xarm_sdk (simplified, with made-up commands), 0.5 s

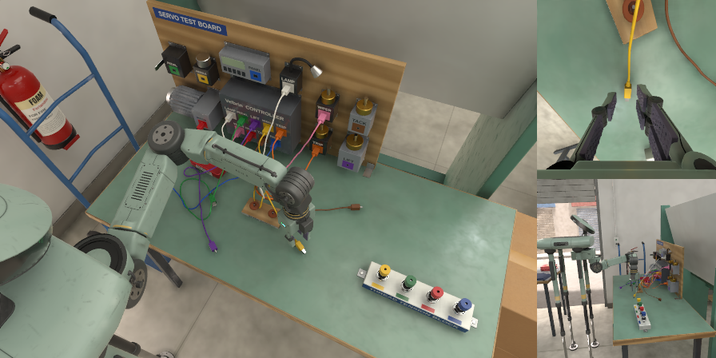R 564 -298 69, -1 -3 -100, 92 -40 0, 32. Base. Camera 160 -480 1008, 48 30 -83, 45 -89 -6
arm.set_servo_cartesian([564.2, -298.0, 68.6, 179.9, 2.1, 66.3])
arm.set_gripper_position(227)
base.move(0.0, 0.0, 0.0)

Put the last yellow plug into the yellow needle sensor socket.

arm.set_servo_cartesian([562.1, -309.6, 33.5, 180.1, -15.0, 63.2])
arm.set_gripper_position(0)
